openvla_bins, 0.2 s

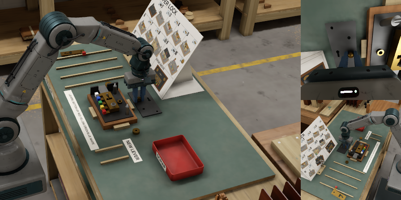R -46 -5 1946, -6 79 61, -92 20 -34, 17. Base. Camera 2104, 6 -79 -61

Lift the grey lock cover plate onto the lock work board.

128 129 129 128 128 129 75 128 128 128
